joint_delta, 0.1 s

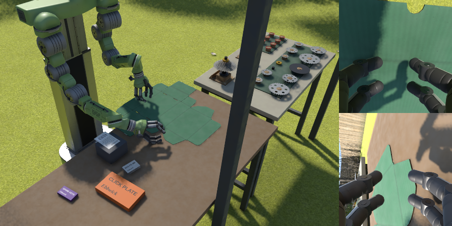R joints 0 -3 46 50 71 -57 120, 690 -40 834, 68 62 -39, -14 -41 -90, 33, tips 18 -24 147, 18 24 147, -18 25 146, -18 -24 146. L joints -12 -46 67 97 42 -134 -29, 388 161 817, 22 7 -97, -5 100 6, 34, tips 18 25 147, 18 -25 147, -18 -24 147, -18 24 147. Torso joints 632. Base. Camera 1527 -985 2002, -49 60 -63, 77 64 1

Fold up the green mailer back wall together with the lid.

R499501500498501502498501t500500500i500500500m500500500r500500500 L485473476534512537483500i500500500m500500500r500500500 B500500500
